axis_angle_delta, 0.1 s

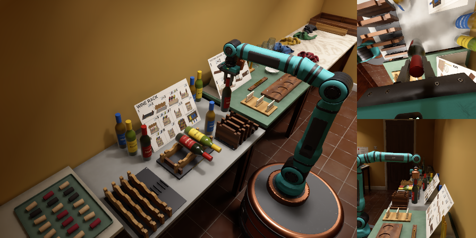R 599 79 274, -2 -1 -100, 99 10 -2, 29. Base. Camera -187 1205 1085, 57 -52 -64, -67 -75 1

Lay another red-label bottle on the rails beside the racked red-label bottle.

position: -1.2 5.2 4.9; rotation: -0.04 0.14 0.99 20.4; gripper: 0.0
base: 0.0 0.0 0.0
